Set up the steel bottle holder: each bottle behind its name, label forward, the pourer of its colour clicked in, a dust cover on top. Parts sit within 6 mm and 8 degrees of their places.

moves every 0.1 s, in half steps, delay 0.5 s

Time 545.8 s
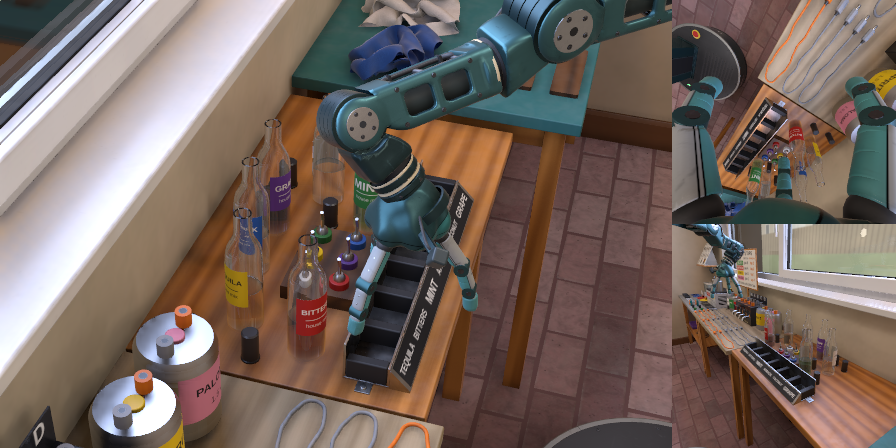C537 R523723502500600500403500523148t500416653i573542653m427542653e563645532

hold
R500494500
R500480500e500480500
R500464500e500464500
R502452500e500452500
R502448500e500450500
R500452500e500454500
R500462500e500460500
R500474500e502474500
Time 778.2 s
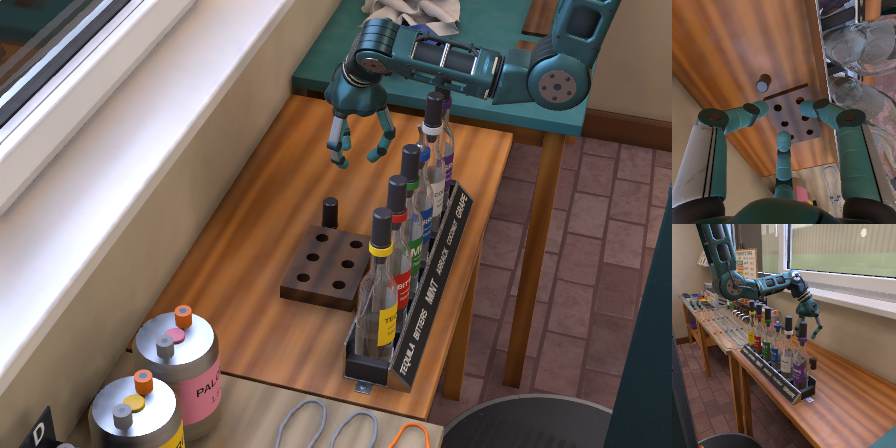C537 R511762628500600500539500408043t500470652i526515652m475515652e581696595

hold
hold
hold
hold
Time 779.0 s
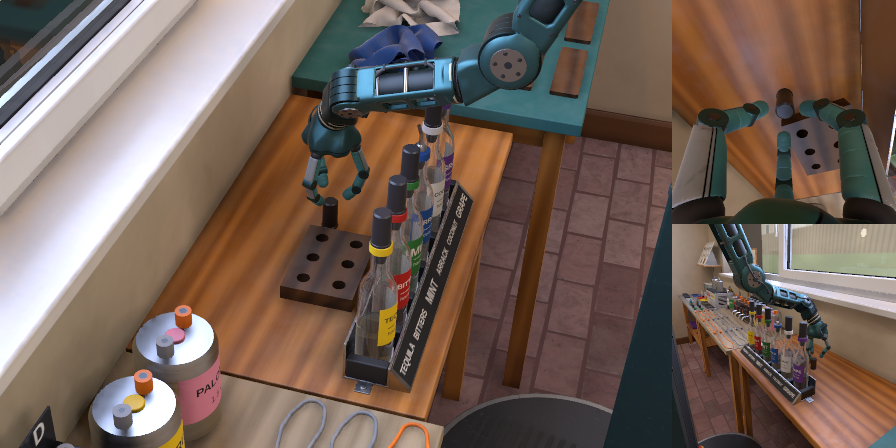C537 R505778633500600500536500407043t500470652i526515652m475515652e568692599

R501546502i496497500m504498500
R500542500t500505500i495497500m504498500
R500524500m504498500
Rt500505500i495497500m504498500
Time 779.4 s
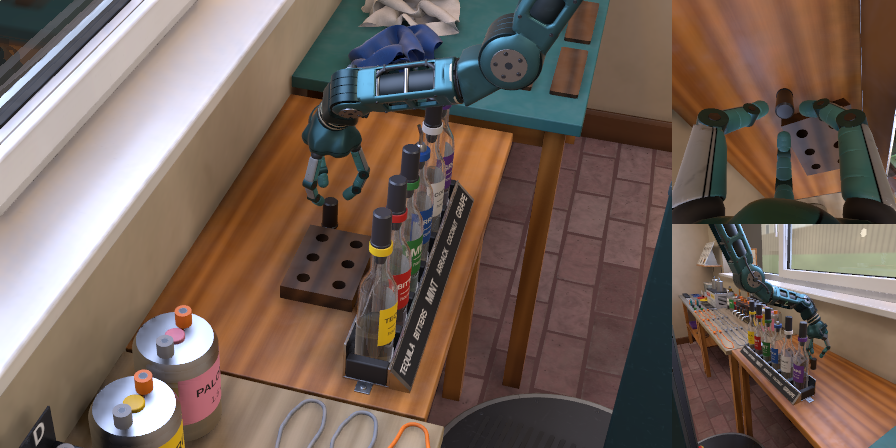C537 R505779633500600500536500407042t500470652i526515652m475515652e567692599

R500500500t500505500i495497500m504497500
Rt500505500i495497500m504497500
Rt500509495i487493493m513493493
R500500500t500519489i475486483m525485483
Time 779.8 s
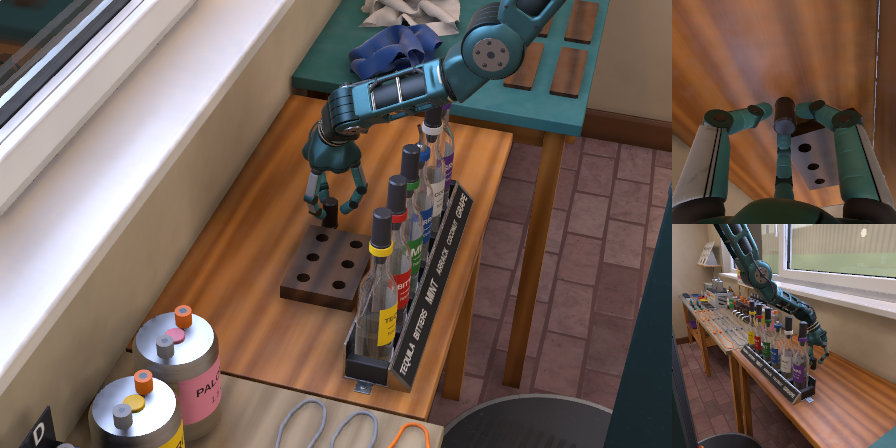C537 R505789633500600500536500407029t500478652i519511653m480512652e560688602

Rt500527483i466480472m534480473
Ri468481474m533481475
Ri469482476
hold
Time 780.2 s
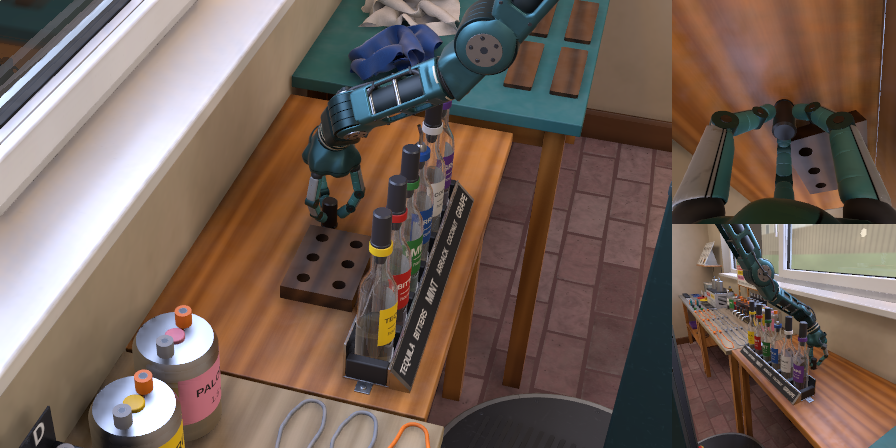C537 R505789633500600500536500407024t500480653i517510654m482511653e559688602

R500496500
R500476500
R500452500
R505426497
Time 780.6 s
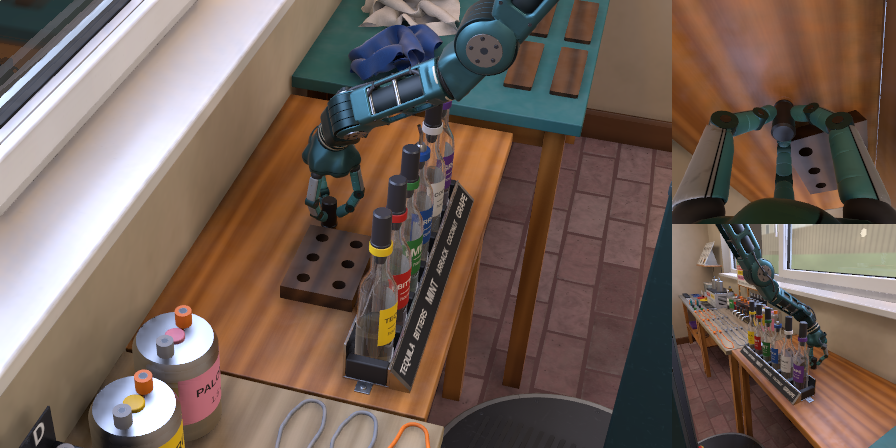C537 R505789633500600500536500407021t500481651i515509651m483510652e560688602

R508408494
R516402487
R521402483500498500500
R526402480
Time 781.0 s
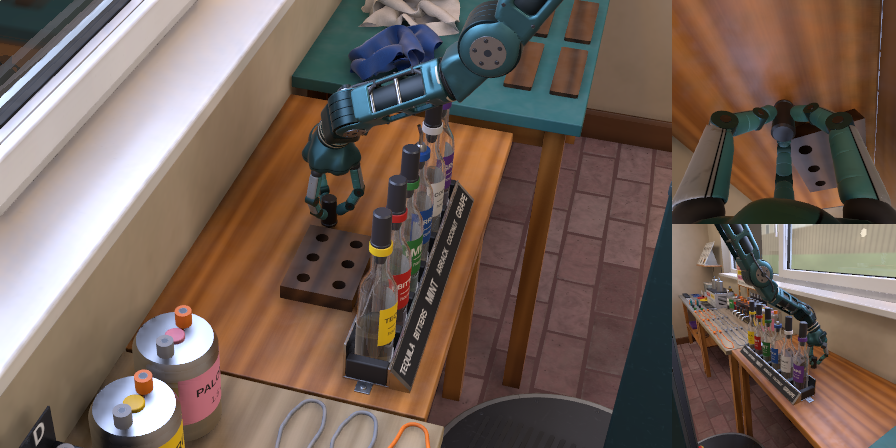C537 R505783633500600500536500407021t500481651i515509651m483510652e565691600

R529404476
R532406473
R534406472
R538408471499498498500
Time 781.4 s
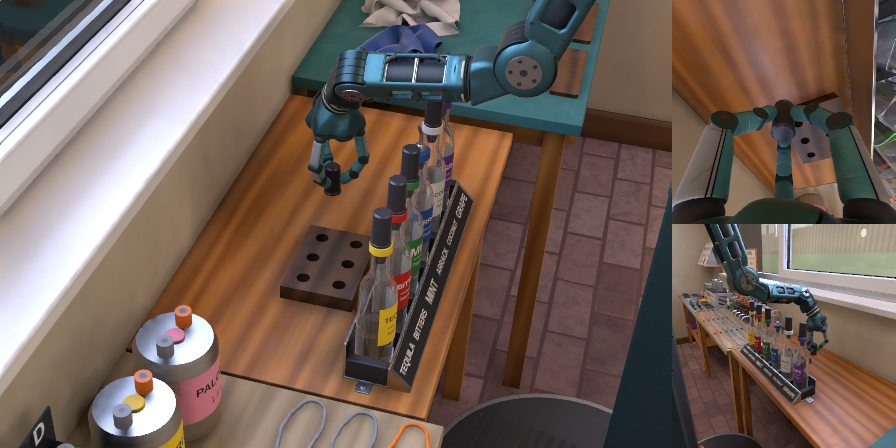C537 R508762631499600500537501407021t500481651i515509651m483510652e578696596

R543412468
R547416462
R552424458
R560440451
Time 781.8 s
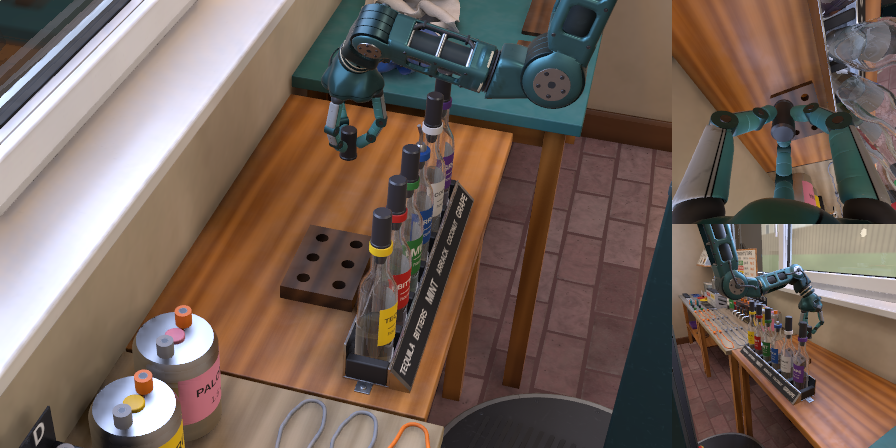C537 R515741625498600501537501407021t500481651i515509651m483510652e585697593

R565458446
R557478453500498498500i470483477m532480475
R544494464m532480475
R526502480499500498500m532480475
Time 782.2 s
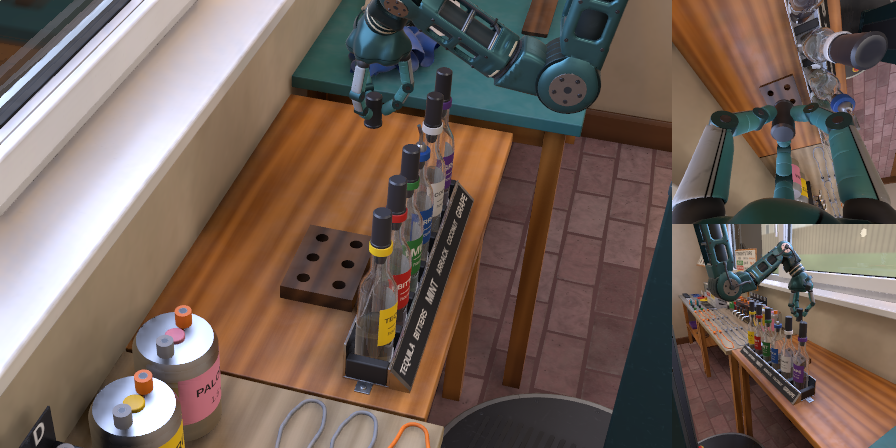C537 R525722617499600500538501407021t500481651i515509651m483510652e589698591

Rm532480475
Rm532480475
Rm532480475
R500500500m532480475
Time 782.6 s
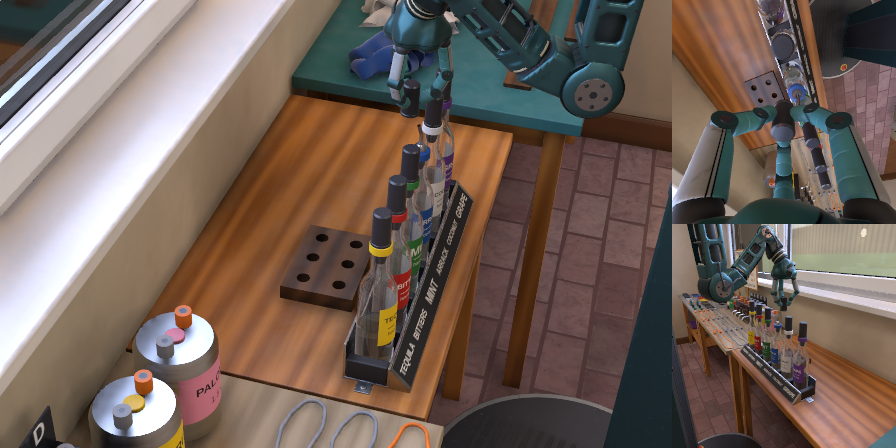C537 R538717607499600501539501408021t500481651i515509651m483510652e598698590

Rm532480475
Rm532480475
Rm532480475
Rm532479475
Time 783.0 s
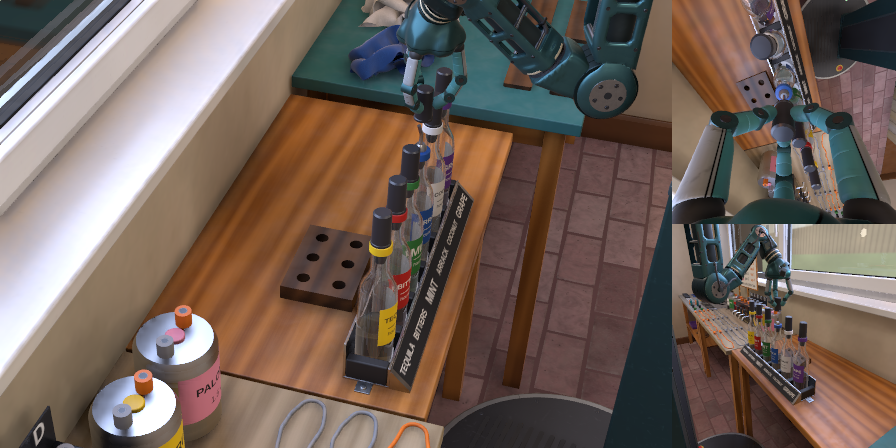C537 R539717606500600500539500408021t500481651i515509651m483510652e599698590

Rm532479475
Rm532479475
R499510498m532479475
R497522497i470483478m532479475
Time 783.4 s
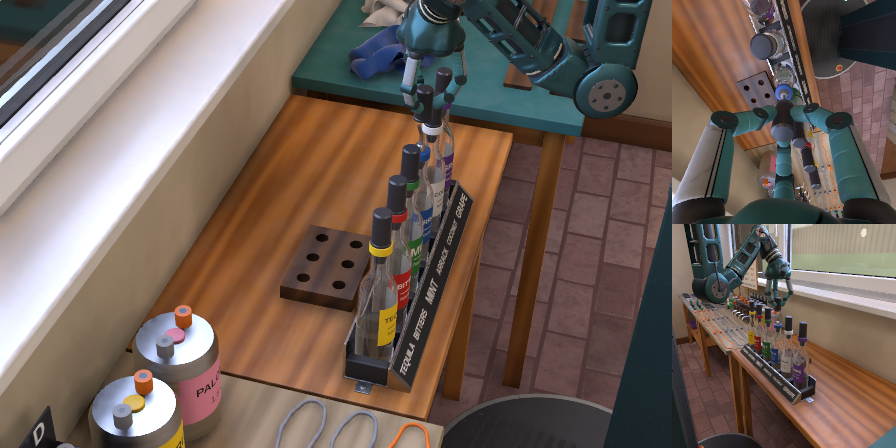C537 R539717606500600500539500408021t500481651i515509651m483510652e599698590

R498532500m532479475
R502538500m532479475
R502540500m532479475
R502538500m532479475
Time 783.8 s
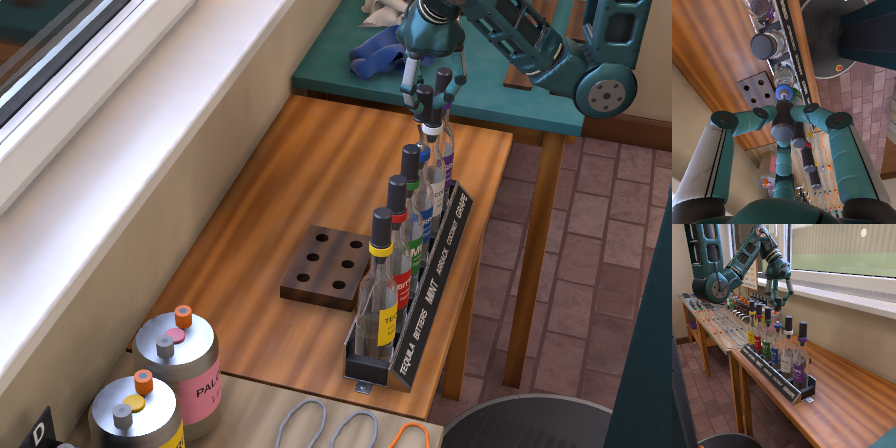C537 R538718606500600500539500408021t500481651i515509651m483510652e599698590

R502532500m532479474
R500526500m532479474
R500516500m532479474
Rm532479474
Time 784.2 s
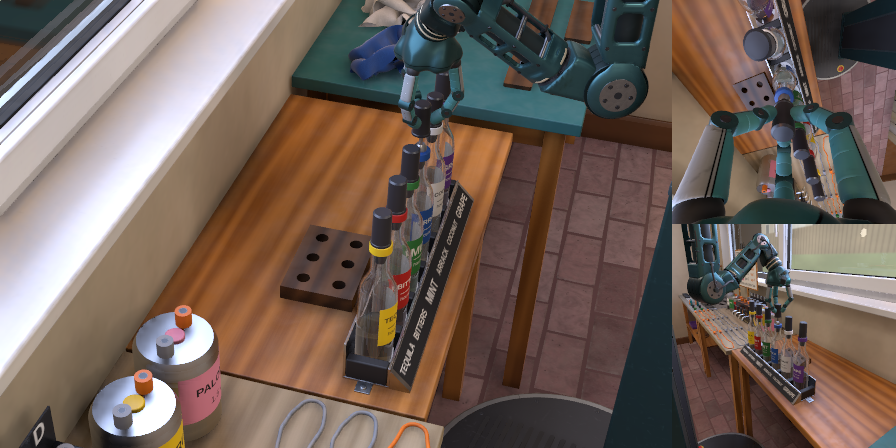C537 R538726606500600500539500408021t500481651i515509651m483510652e604698590

Rm531479475
Rt499526485m531479475
Rt500521488i475486483m526482481
R500500500t500508496i490494495m511493494
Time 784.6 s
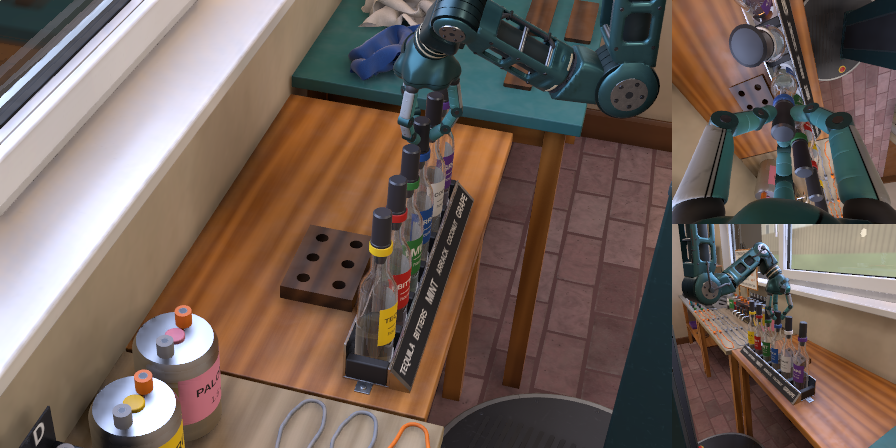C537 R539731606500600500539500408021t500481651i515509651m483510652e607698590

Rt500499500i500500501m500500501
R498500500t500499500i501500500m499500500
Rt500499500i501501500m499501500
Rt500499499i501501499m499501499
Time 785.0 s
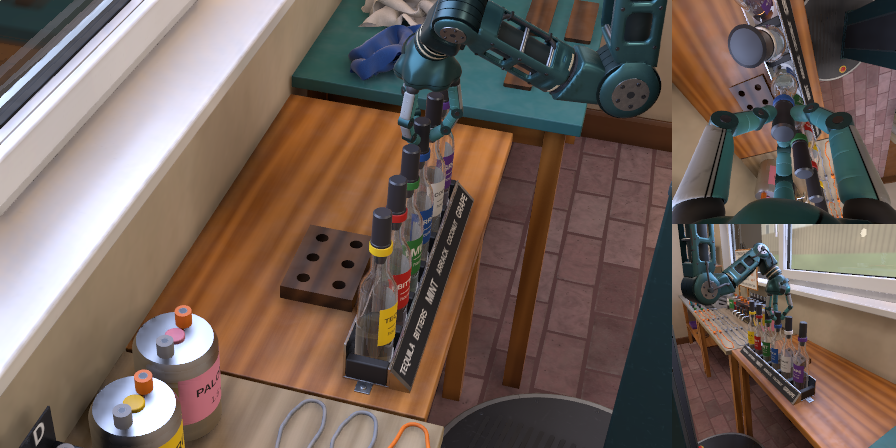C537 R539731606499600500539500408021t500481651i515509651m483510652e607698590

Rt500495500i505503500m496502500
Rt500491500i509505500m493504500
Rt500492501
Rt500496501i504503500
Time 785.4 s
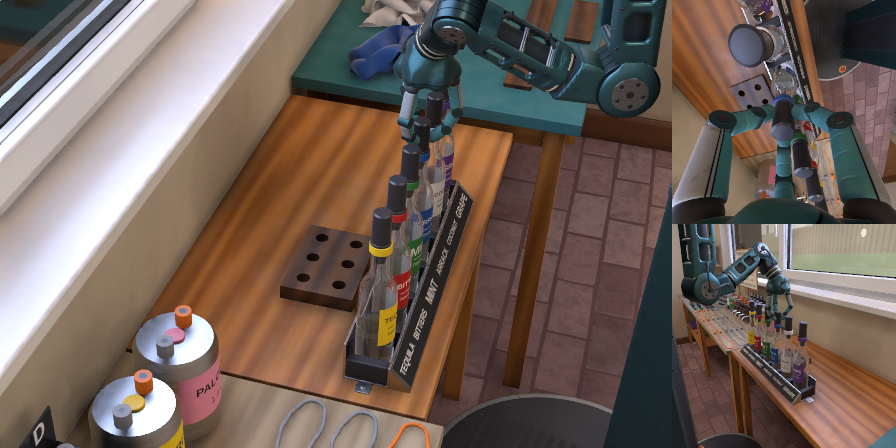C537 R539731606500600500539500408026t500479652i518510652m481511652e607698590

hold
R500496500t500497500i503501500m497502500
R500482500t500492500i507504500m493504500
R500464500t500486500i512507500m488507500
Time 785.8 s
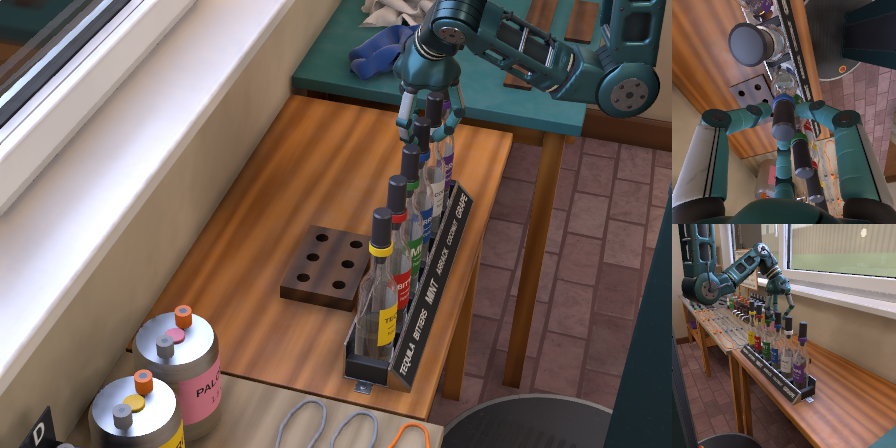C537 R538731606500600500539500408040t500471652i524514652m476514652e607698590

R498446501t500487500i512507500m488507500
R493436504
R480440507t500496500
R466454510500498500500
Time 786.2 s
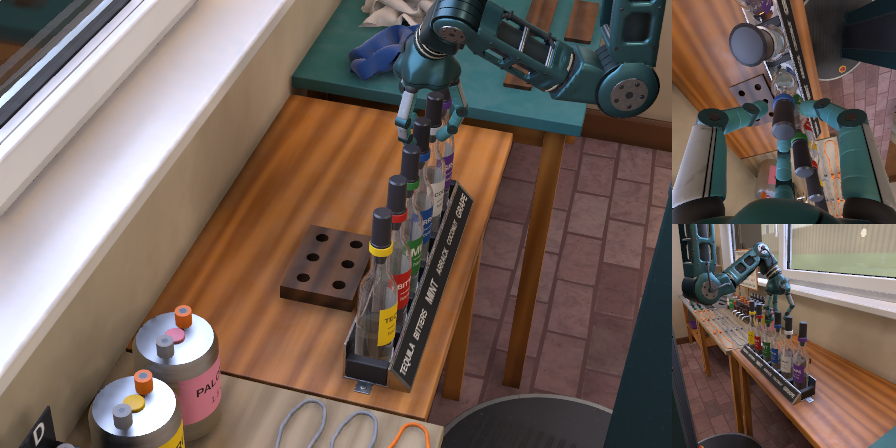C537 R538728606500600500539500408052t500465652i530517652m470517652e606698590

R450468516500496500500
R441476520
R444482517500502498500
R458488512500506500500
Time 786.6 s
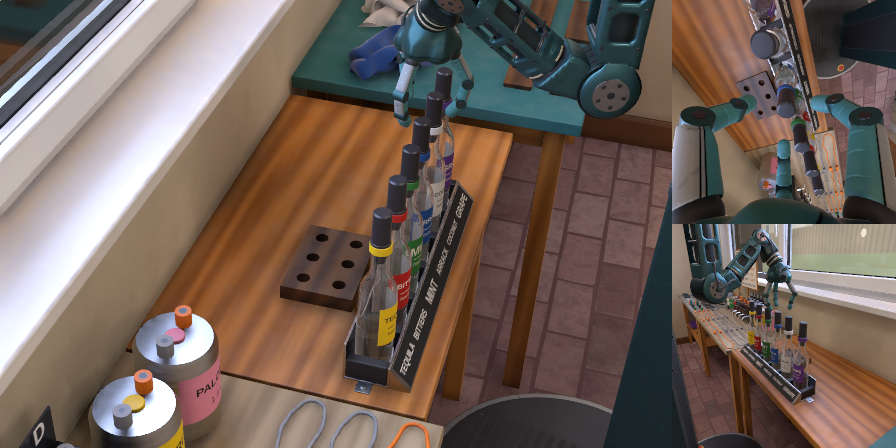C537 R536717607499600500539500408074t500454652i539523652m461523652e597698590

R476494506
R493498502
hold
hold
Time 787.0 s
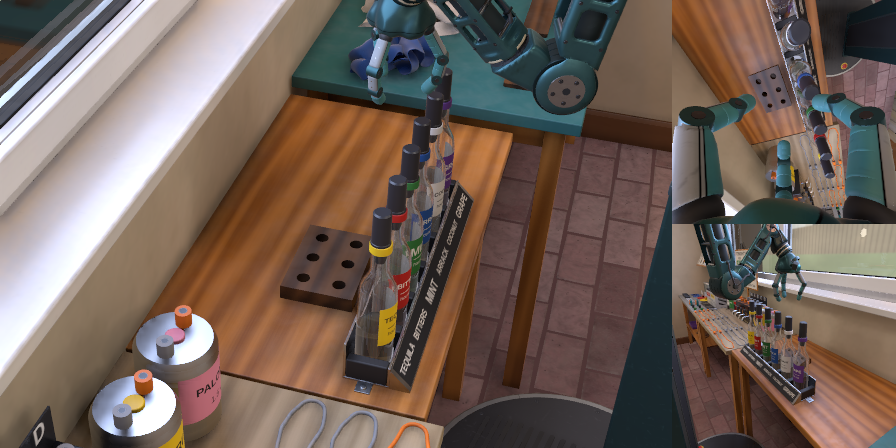C537 R524711611500600500539500408075t500454652i540523652m460523652e582697591

hold
hold
hold
hold
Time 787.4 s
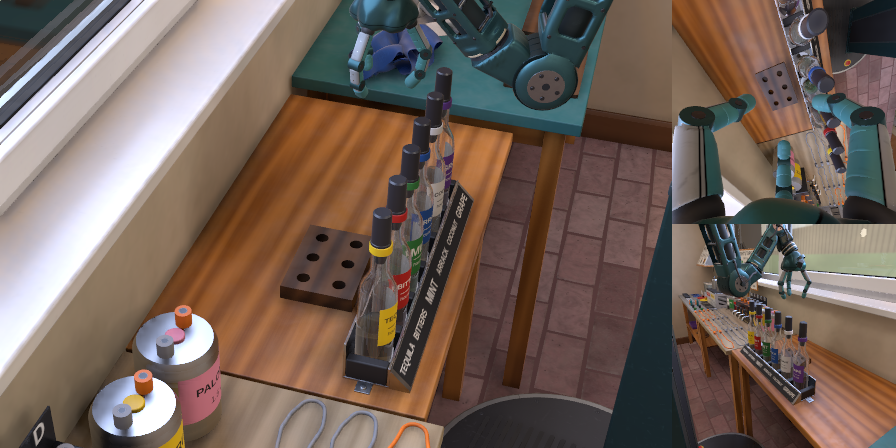C537 R522710611499600500538500407075t500454652i540523652m460523652e578696591

hold
hold
hold
hold
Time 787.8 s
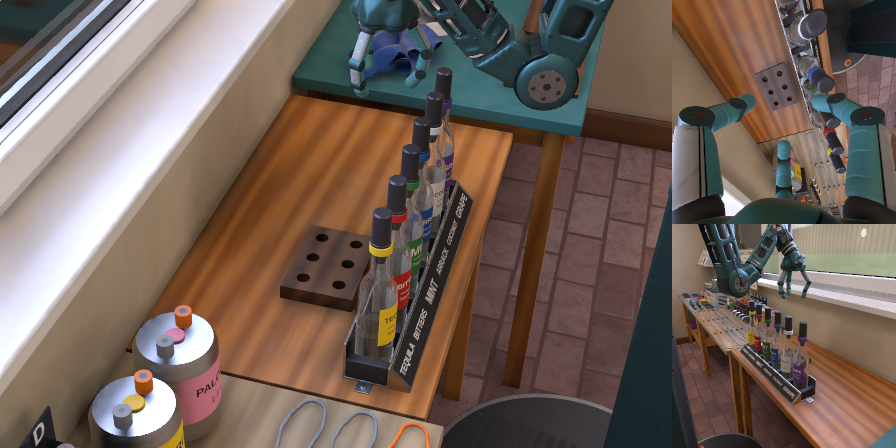C537 R522710612499600500538500407075t500454652i540523652m460523652e578696591

hold
hold
hold
hold
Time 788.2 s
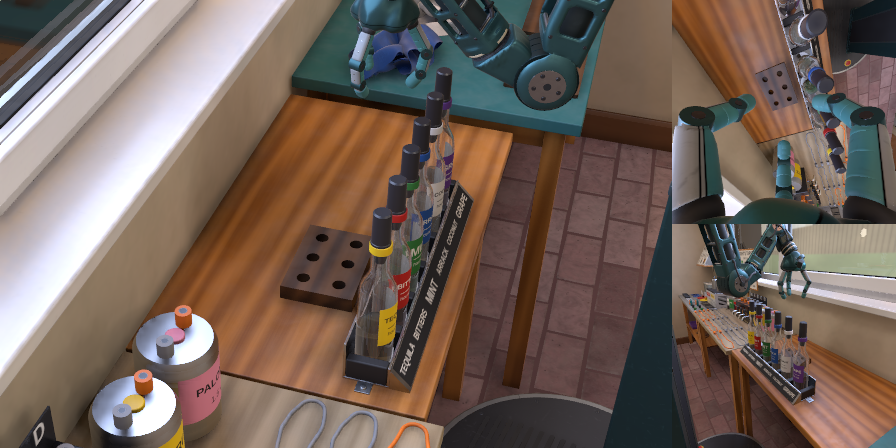C537 R522710611499600500538500407075t500454652i540523652m460523652e578696591

hold
hold
hold
hold
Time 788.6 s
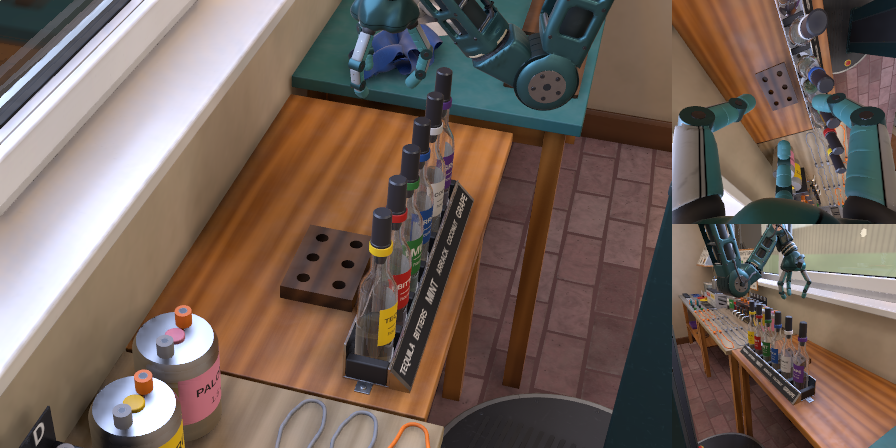C537 R522710611499600500538500407075t500454652i540523652m460523652e578696591

done
